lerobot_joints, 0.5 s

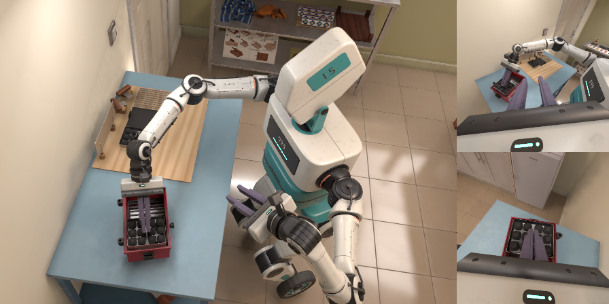R joints 100 13 -105 54 -48 55 -45, 636 46 148, 16 62 -77, 97 -25 0, 3. L joints 87 59 -30 97 -52 91 -3, 409 189 444, 20 -85 -49, -91 -35 23, 30. Torso joints 288. Base. Camera 742 697 1434, -30 -52 -80, -91 40 8
{"right_j1.pos": 100.4, "right_j2.pos": 12.6, "right_j3.pos": -104.8, "right_j4.pos": 54.4, "right_j5.pos": -47.7, "right_j6.pos": 55.2, "right_j7.pos": -45.2, "right_grip.pos": 2, "left_j1.pos": 86.6, "left_j2.pos": 58.8, "left_j3.pos": -30.5, "left_j4.pos": 97.2, "left_j5.pos": -52.4, "left_j6.pos": 90.8, "left_j7.pos": -3.4, "left_grip.pos": 23, "t1.pos": 288.1, "forward.pos": 0.0, "left.pos": 0.0, "turn_left.pos": 0.0}

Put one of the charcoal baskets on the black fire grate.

{"right_j1.pos": 99.7, "right_j2.pos": 12.5, "right_j3.pos": -104.9, "right_j4.pos": 54.2, "right_j5.pos": -47.9, "right_j6.pos": 55.0, "right_j7.pos": -45.4, "right_grip.pos": 0, "left_j1.pos": 86.5, "left_j2.pos": 58.8, "left_j3.pos": -30.5, "left_j4.pos": 97.2, "left_j5.pos": -52.3, "left_j6.pos": 90.8, "left_j7.pos": -3.3, "left_grip.pos": 23, "t1.pos": 288.2, "forward.pos": 0.0, "left.pos": 0.0, "turn_left.pos": 0.0}
